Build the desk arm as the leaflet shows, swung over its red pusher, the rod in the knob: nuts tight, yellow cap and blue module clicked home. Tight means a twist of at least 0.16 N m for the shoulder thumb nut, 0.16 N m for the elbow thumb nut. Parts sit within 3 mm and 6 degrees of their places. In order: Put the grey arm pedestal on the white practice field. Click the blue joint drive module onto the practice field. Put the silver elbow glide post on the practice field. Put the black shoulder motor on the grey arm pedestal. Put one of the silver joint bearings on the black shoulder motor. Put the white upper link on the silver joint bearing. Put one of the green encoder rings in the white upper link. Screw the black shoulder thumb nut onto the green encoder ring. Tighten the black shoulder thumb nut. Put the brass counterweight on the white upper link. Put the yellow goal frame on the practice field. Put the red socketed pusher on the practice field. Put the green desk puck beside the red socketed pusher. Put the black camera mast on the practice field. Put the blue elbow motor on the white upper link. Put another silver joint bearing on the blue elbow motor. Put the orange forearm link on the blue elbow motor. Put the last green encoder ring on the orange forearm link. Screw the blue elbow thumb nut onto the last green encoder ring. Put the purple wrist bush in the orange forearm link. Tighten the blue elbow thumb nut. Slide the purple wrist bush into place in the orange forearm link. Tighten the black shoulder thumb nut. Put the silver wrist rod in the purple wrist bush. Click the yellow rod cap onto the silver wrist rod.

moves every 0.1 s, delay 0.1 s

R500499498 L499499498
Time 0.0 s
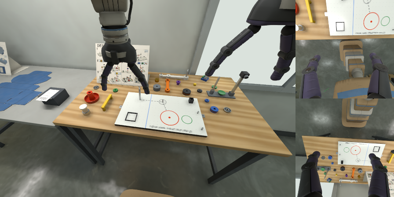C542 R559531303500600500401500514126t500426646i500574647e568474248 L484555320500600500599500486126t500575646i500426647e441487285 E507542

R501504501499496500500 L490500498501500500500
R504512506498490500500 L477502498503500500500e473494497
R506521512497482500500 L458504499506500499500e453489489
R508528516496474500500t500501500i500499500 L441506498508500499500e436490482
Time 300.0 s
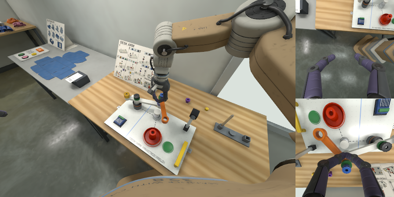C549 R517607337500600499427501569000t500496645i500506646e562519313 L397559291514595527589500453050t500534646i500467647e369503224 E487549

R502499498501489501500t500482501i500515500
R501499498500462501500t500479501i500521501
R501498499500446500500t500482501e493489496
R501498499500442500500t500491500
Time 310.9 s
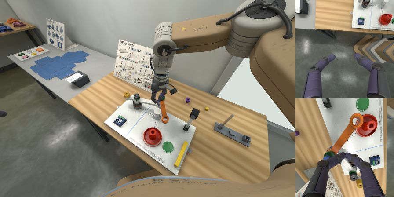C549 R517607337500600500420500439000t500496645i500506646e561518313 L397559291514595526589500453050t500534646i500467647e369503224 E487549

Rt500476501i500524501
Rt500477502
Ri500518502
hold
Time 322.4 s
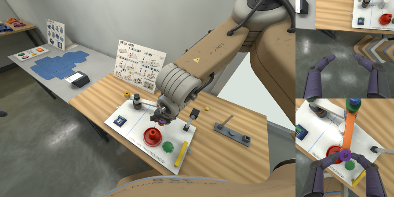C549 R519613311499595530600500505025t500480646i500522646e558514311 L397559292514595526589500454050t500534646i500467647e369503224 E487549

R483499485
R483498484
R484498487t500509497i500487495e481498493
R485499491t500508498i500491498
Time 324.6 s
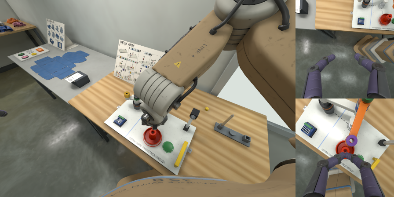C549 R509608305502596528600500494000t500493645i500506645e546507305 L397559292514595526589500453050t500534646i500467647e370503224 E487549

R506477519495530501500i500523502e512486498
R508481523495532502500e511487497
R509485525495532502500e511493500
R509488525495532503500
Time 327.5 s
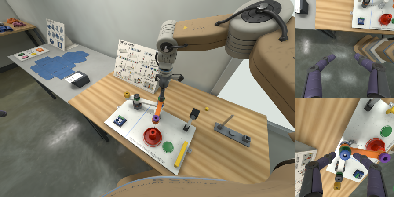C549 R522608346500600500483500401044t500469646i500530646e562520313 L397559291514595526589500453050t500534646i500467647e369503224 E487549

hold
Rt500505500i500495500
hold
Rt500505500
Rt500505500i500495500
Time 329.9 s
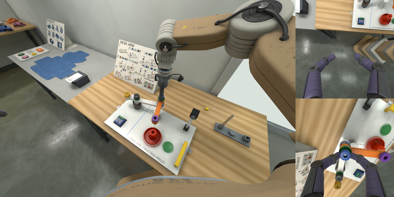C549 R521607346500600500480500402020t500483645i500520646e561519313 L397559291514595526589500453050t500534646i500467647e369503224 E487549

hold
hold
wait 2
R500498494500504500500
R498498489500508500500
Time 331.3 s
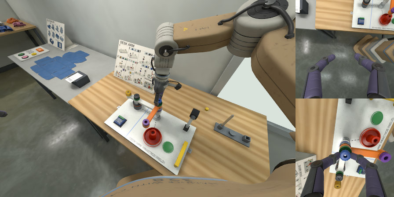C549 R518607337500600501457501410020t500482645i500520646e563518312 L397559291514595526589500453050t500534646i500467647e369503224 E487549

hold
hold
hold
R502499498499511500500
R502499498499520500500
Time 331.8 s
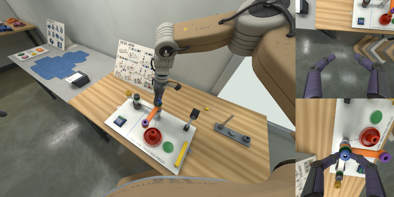C549 R517607337500600501455501411020t500482645i500519646e563518312 L397559291514595526589500453050t500534646i500467647e369503224 E487549

R502499498500516500500
R502498499500507500500
hold
hold
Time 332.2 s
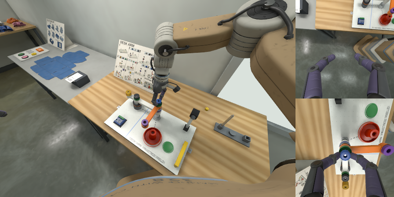C549 R517607337500600500439500421020t500483645i500520646e563519313 L397559291514595527589500453050t500534646i500467647e369503224 E487549

hold
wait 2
R502498498500510500500
R502498498500521500500e498498499
R502499498500526500500
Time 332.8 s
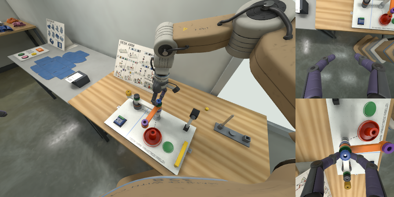C549 R517607337500600500428500431020t500483645i500520646e563519313 L397559291514595526589500453050t500534646i500467647e369503224 E487549

R502498498500524500500
R502498498500516500500
hold
hold
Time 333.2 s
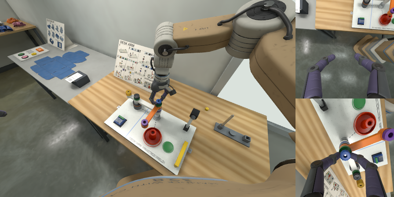C549 R517607337500600500414500449020t500483645i500520646e563519313 L397559291514595526589500453050t500534646i500467647e369503224 E487549

hold
R502498499500510500500e497494498
R502498499500521500500
R502498498500526500500
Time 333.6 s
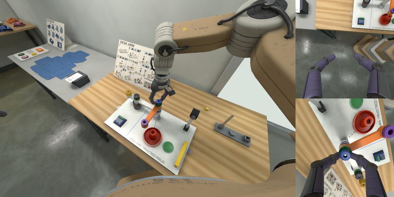C549 R518607337501600500409500458020t500483645i500520646e562519312 L397559291514595526589500453050t500534646i500467647e369503224 E487549

R502498498500525500500
R502498499500515500500
R502498499501505500500
hold
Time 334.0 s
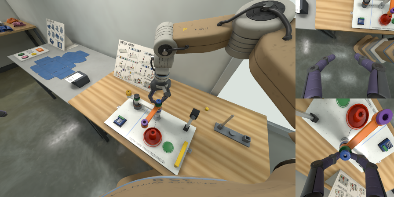C549 R518607337501600500401501484020t500483645i500520646e563520313 L397559291514595526589500453050t500534646i500467647e369503224 E487549

hold
R501499498t500517493i500473488
R501499499500497500500t500506498i500490497
R501499499500476500500t500499500i500501500e496494498
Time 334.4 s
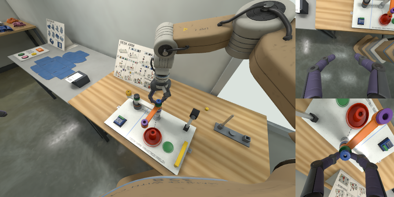C549 R517607337501600500401501483021t500482645i500520646e563520313 L397559291514595527589500453050t500534646i500467647e369503224 E487549

R502499499500454500500t500497500i500503500
R502499499500442500500t500496500i500505500
R501499499500441500500t500503499i500495499
R501499500500440500500t500514496i500480494e493488495
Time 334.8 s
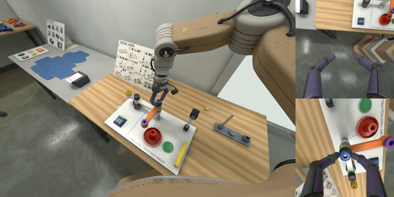C549 R517607337500600501440501420028t500479645i500523646e562516312 L397559291514595526589500453050t500534646i500467647e369503224 E487549

R501499499500444500500t500523491i500468486
R501498499500464500500t500523489i500465483
Rt500523489
hold
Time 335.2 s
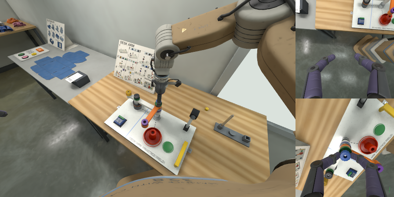C549 R517607337500600500489500401021t500482645i500520646e560512310 L397559291514595526589500453050t500534646i500467647e369503224 E487549

R502498499500500500500
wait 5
R501498498
hold
hold
hold
R502498498500509501500
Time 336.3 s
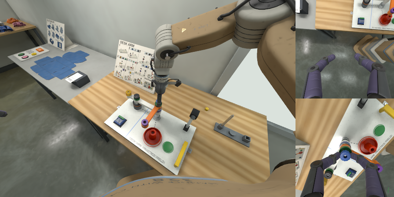C549 R517607337500600500489500401020t500482645i500520646e560512310 L397559291514595526589500453050t500534646i500467647e369503224 E487549

R502498498500518501500
R502498499500522500500
R502498499500521500500
R502498499500513500500
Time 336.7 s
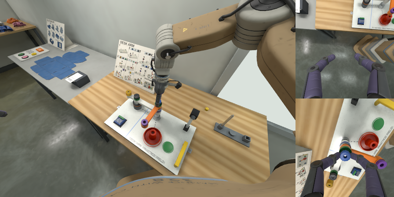C549 R517607337500600500469500405020t500482645i500520646e561514311 L397559291514595526589500453050t500534646i500467647e369503224 E487549

R502498499500505500500
hold
hold
R501498498500509500500
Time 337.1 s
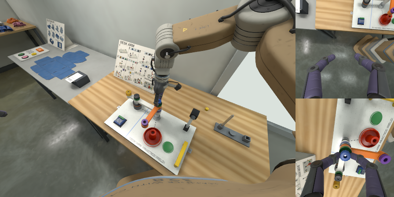C549 R518607337500600500458500409020t500482645i500520646e561514311 L397559291514595526589500453050t500534646i500467647e369503224 E487549

R502498498500519500500
R502498498500523500500
R502498499500521500500
R502498499500513500500
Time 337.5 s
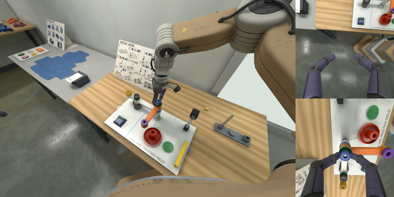C549 R517607336500600500437500422020t500482645i500520646e562516312 L397559291514595526589500453050t500534646i500467647e369503224 E487549

hold
R502498498500501500500
hold
hold
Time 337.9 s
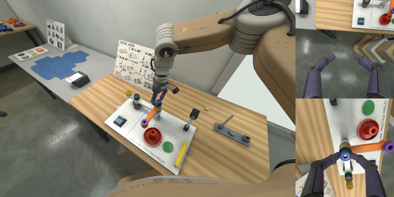C549 R518607336500600500431500428020t500483645i500520646e562516312 L397559291514595526589500453050t500534646i500467647e369503224 E487549

R502498499500509500500
R502498498500518500500
R502498498500523500500e498502500
R502498499500521500500
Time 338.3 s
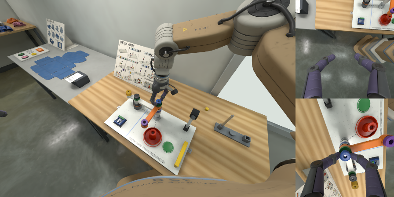C549 R518607336500600500420500440020t500483645i500520646e562517312 L397559291514595526589500453050t500534646i500467647e369503224 E487549

R501498499501514500500
hold
hold
hold
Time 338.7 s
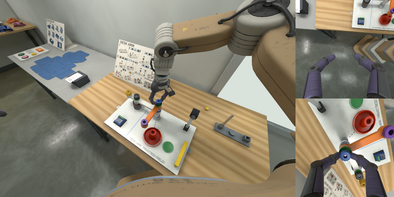C549 R517607336501600501411501455020t500483645i500520646e562517312 L397559291514595527589500453050t500534646i500467647e369503224 E487549

R502498498500509500500
R502498498500518500500
R501498498500522500500
R501498499500521501500e498500500
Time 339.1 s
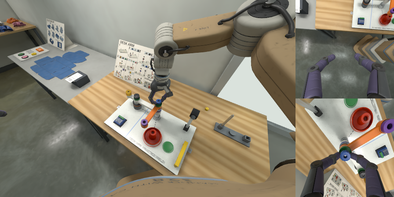C549 R518607336501600500405501470020t500483645i500520646e562518312 L397559291514595526589500453050t500534646i500467647e369503224 E487549

R502498499500513501500
R502497499500505500500
R501498498
hold
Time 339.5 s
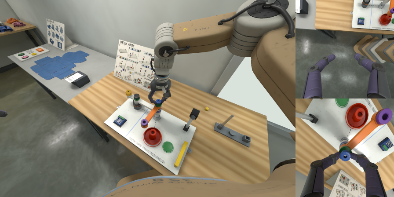C549 R517607336501600500401501486020t500483645i500520646e562518312 L397559291514595526589500453050t500534646i500467647e369503224 E487549

hold
hold
R502498499500519500500e498501500
R502498499500539500500e498501500
R501498499500548500500e498501500
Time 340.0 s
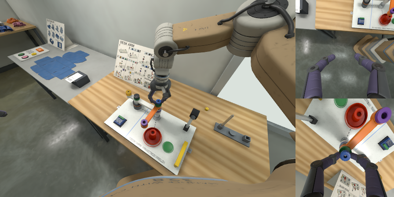C549 R517607336501600500400501496020t500483645i500520646e562518312 L397559291514595526589500453050t500534646i500467647e369503224 E487549

R501498498500548500500e498501500
R501498498500550500500e498502500
R501498499500549500500e498501500
R501498500501548500500
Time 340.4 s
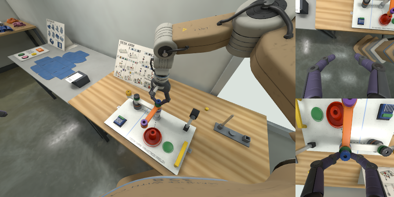C549 R517607336501600499422501562020t500482645i500520646e562518313 L397559291514595526589500453050t500534646i500467647e369503224 E487549

R500498499501546500500t500517493i500474489
R501499499500530501500t500506498i500491497
R501499499500508501500t500499500i500501500
R501498499500479500500t500497500i500503500e497494498
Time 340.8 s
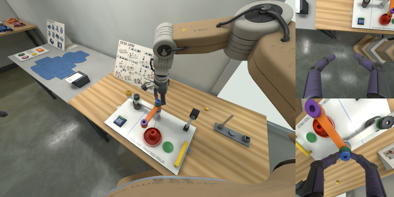C549 R517608336500600499470501595021t500482645i500520646e563521313 L397559291514595527589500453050t500534646i500467647e369503224 E487549

R501498499500456500500t500496500i500505500
R502498499500445500500t500493500i500506500
R503499500500443500500t500494500e496489496
R503499500500444500500
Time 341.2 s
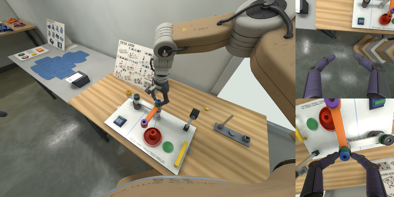C549 R517607336501600500421501561033t500475646i500525646e562517312 L397559291514595526589500454050t500534646i500467647e369503224 E487549

R502499499500444500500
R501499499500442500500e494489495
R501499499500444500500
R502498500500444500500e497495498
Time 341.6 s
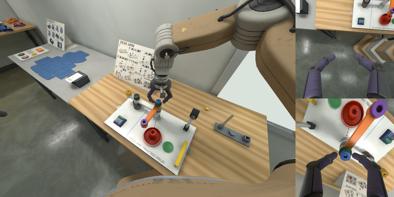C549 R517607336501600500400501493038t500472646i500527646e560513311 L397559291514595526589500453050t500534646i500467647e369503224 E487549

R502498500500443500500e499500500
R501499500500444501500
R501499500500445500500e498502500
R500498499500443500500e498503501
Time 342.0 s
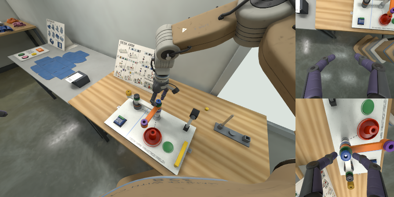C549 R518607337500600500436500423038t500472646i500527646e560511310 L397559291514595526589500453050t500534646i500467647e369503224 E487549

R501499499500442500500
R500499499500442500500e498501500
R501499499500444500500
R501499499500443500500e498502500
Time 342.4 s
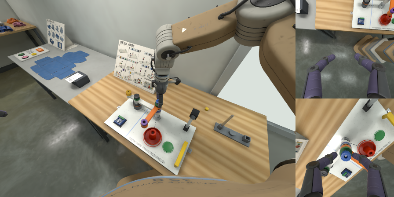C549 R517607337500600500514500401038t500472646i500527646e560511310 L397559291514595527589500453050t500534646i500467647e369503224 E487549

R501498499500443500500e499503501
R501499498500444500500
R501499499500443500500e498501500
R501499498500443500500e499503501
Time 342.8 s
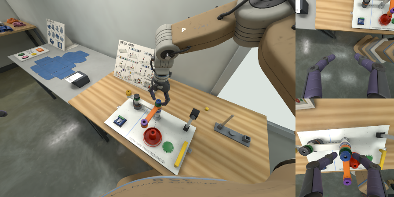C549 R517607337500600500582500443038t500472646i500527646e559511310 L397559291514595527589500453050t500534646i500467647e369503224 E487549

R501499498500444501500
R501499498500444501500e498501500
R502499498500444500500t500504500i500496500e498502500
R502499498500443500500e498503501
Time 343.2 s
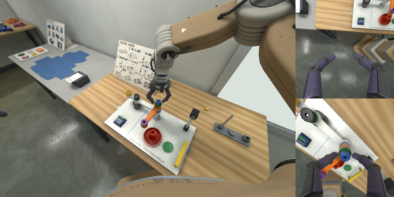C549 R517607337500600500598500521038t500472646i500527646e559511310 L397559291514595526589500453050t500534646i500467647e369503224 E487549

R501498498500447500500t500504500
R501499499500467500500t500504500i500496500
Rt500504500i500496500
R502499499t500504500
